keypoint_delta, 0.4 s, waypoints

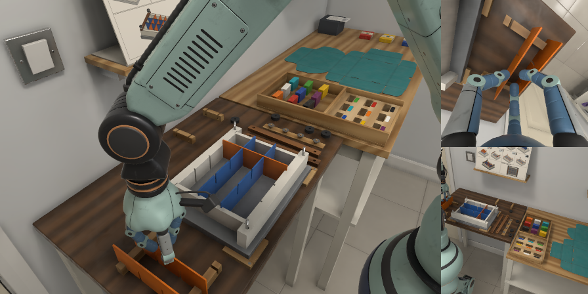R -109 462 317, 1 100 -1, -58 -1 -82, 20, tips 0 -18 146, 15 9 147, -16 9 147. Base. Camera 554, -1 61 79, 100 2 0

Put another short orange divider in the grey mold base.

R500526501497501499502501506t500500501i500500500m500500500 B500500500
